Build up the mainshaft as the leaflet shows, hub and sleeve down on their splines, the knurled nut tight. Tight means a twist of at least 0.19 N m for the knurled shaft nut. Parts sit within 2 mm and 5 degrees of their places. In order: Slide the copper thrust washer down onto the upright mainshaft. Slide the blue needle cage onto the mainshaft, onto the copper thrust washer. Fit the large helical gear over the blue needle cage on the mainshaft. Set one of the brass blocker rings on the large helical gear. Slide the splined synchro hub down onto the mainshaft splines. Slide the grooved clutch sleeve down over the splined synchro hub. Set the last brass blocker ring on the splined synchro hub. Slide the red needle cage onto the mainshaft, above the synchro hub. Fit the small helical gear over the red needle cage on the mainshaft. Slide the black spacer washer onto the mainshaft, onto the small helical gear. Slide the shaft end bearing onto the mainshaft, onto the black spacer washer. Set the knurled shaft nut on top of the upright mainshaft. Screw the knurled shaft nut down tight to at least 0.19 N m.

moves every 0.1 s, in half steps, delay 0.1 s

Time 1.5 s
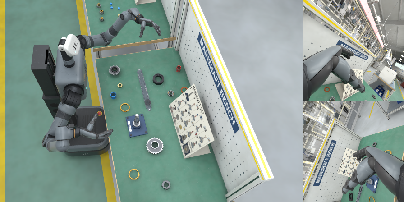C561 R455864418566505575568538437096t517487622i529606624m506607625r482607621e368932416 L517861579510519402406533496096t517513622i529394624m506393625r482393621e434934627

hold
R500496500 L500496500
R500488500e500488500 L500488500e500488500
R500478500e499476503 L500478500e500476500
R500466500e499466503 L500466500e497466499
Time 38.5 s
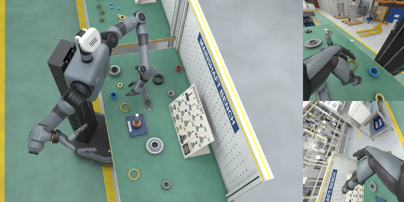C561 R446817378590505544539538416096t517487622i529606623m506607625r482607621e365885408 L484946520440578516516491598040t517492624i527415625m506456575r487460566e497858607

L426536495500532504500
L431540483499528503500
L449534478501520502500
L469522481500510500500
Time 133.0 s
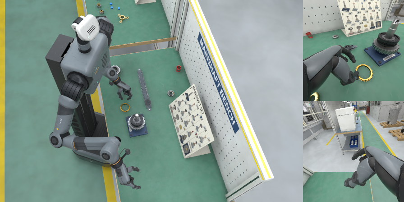C561 R502876346566575505500507400048t517502624i528590625m506544575r487540566e395880401 L479961512500584446400495492016t518476619i526432618m506455563r486457556e435872608

Lt499516504i501485505m500501509r500503507
Lt500519503i502483504m500499507r500501506
Lt499515501i501487502m500500506r500500506
Lr500500504
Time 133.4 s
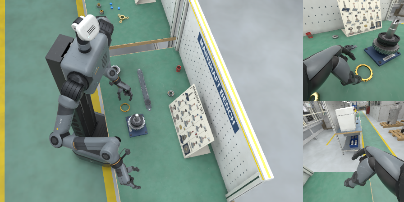C561 R502876346566575505500507400048t517502624i528590625m506544575r487540566e395880401 L479961512500584446400495492041t517493623i527414624m506455572r487459563e435872608

Lt500503500
Lm500500501
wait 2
Lt500496497i500504495
Lt500493498i500504500
Lt501484500i499514500m500500498r500500498
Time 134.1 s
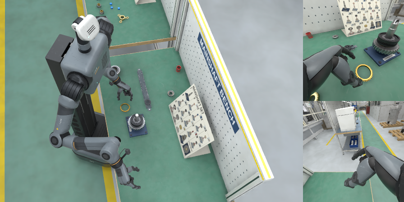C561 R502876346566575505500507400048t517502624i528590625m506544575r487540566e395880401 L479961512500584446400495492046t517497623i527412624m506456575r487460566e435872608

Lt500500497i500501497m500501500r500500501
Lt500494500i499507498m500500499r500500499
Lt500487498i499513497m500500497r500500497
Lt500504499i501496500m500500501r500500501
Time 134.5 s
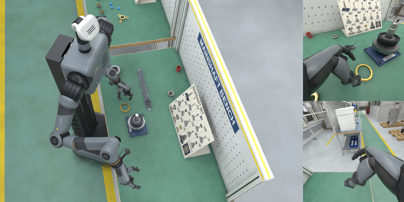C561 R502876346566575505500507400048t517502624i528590625m506544575r487540566e395880401 L479961512500584446400495492034t517489621i527419621m506457574r487460566e435872608

Lt500500499i500499499m500500499r500500501
Lt501495498i500505498m500500497r500499498
Lt501489498i499511498m500500497r500500497
Lt501493499i500506499m500500497r500500497
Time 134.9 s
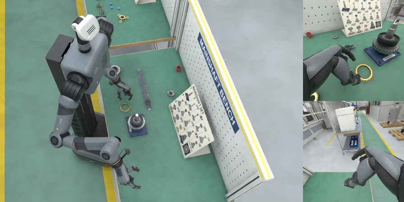C561 R502876346566575505500507400048t517502624i528590625m506544575r487540566e395880401 L479961512500584446400495492026t517483620i526424620m506456572r487459565e435872608

Lt500498500m500500497r500500497
Li500499500m500500497
Lm500500497r500500497
Lt500499500i500501500m500500497r500499497
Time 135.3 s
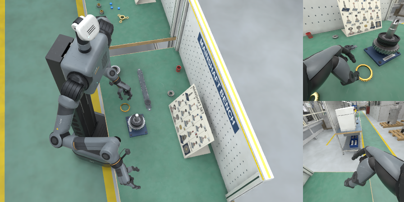C561 R502876346566575505500507400048t517502624i528590625m506544575r487540566e395880401 L479961512500584446400495492016t518476619i526430619m506456568r487459561e435872608

Lt499502501i500500501m500500499r500500499
Lt500507503i501492504m500500503r500501503
Lt499515504i501484505m500501507r500501506
Lt499518503i501482504m500501507r500501506
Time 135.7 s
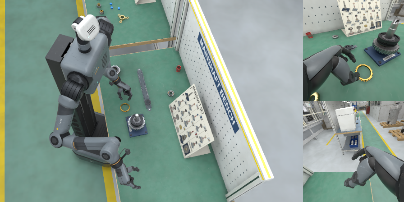C561 R502876346566575505500507400048t517502624i528590625m506544575r487540566e395880401 L479961512500584446400495492024t518481621i526425622m506457568r487460561e435872608

Lt499514501m500499506r500500505
Lm500499503
hold
hold
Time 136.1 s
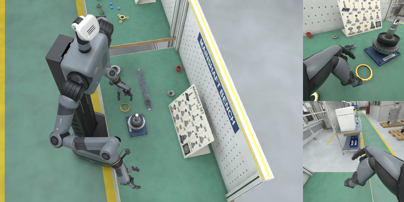C561 R502876346566575505500507400048t517502624i528590625m506544575r487540566e395880401 L479961512500584446400495492047t516497623i527410625m506456575r487460567e435872608

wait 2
Lt501497497i500504495
Lt501496495
Lt500495499i500502501
Lt500488498i499510500m500500498r500500498
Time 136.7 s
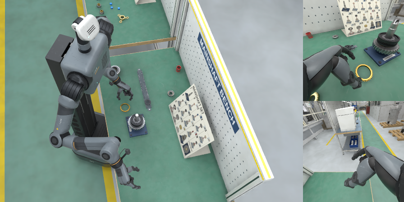C561 R502876346566575505500507400048t517502624i528590625m506544575r487540566e395880401 L479961512500584446400495492042t517494620i527414621m506456575r487460567e435872608

Lt500497500i500503499m500499500r500500499
Lt500493499i499508497m500500498r500500498
Lt500489499i499511497m500500497r500500497
Lt501487498i499513497
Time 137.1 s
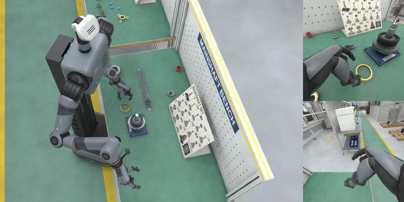C561 R502876346566575505500507400048t517502624i528590625m506544575r487540566e395880401 L479961512500584446400495492030t517486620i526422621m506456573r487460565e435872608

Lt501493499i500506499m500500497r500500497
Lt500499500i500499501m500500497r500500497
Lt500503500i501496501m500500497
Lt500504501i501496501m500500499
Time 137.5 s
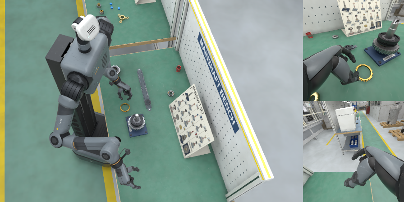C561 R502876346566575505500507400048t517502624i528590625m506544575r487540566e395880401 L479961512500584446400495492017t518476619i526430620m506456569r487460561e435872608

Lt500510503i501491503m500500502r500500502
Lt499516504i501485504m500500506r500500505
Lt499516504i501485504m500500506r500500506
hold
